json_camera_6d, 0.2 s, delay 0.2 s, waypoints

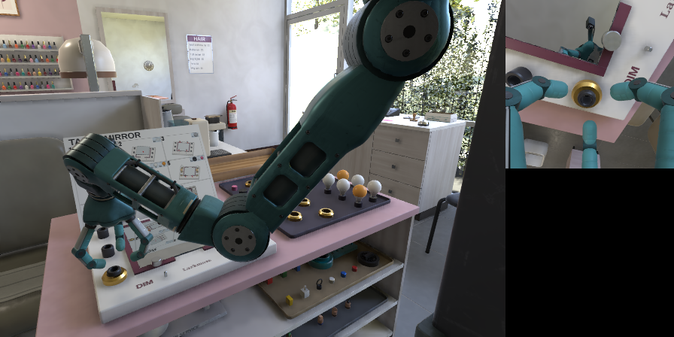R -277 184 597, 2 95 31, 35 28 -89, 55, tips 0 -37 144, 30 17 141, -31 18 141. Base. Camera 427, -2 -95 -30
{"arm": {"position": [-0.277, 0.184, 0.597], "rotation": [0.938, -0.122, 0.324, 0.346, 0.284, -0.894], "gripper": 0.055, "thumb": [0.000, -0.037, 0.144], "index": [0.030, 0.017, 0.141], "middle": [-0.031, 0.018, 0.141]}, "base": [0.000, 0.000, 0.000]}

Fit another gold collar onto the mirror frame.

{"arm": {"position": [-0.200, 0.143, 0.642], "rotation": [0.966, -0.100, 0.239, 0.259, 0.288, -0.922], "gripper": 0.074, "thumb": [0.000, -0.045, 0.152], "index": [0.040, 0.023, 0.153], "middle": [-0.040, 0.023, 0.152]}, "base": [0.000, 0.000, 0.000]}
